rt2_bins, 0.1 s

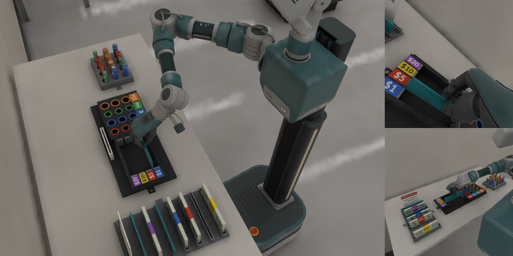R 520 -158 94, 6 -9 -99, 99 -15 7, 0, tips 15 40 124, 24 54 125, 6 54 125, -10 43 56, -22 42 51. Base. Camera 784 588 1179, -32 -52 -79, -86 51 1

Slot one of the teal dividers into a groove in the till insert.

0 128 128 127 128 128 128 255 128 128 128 128 128 128 128 128 128 128 128 128 128 128 128 128 128 128
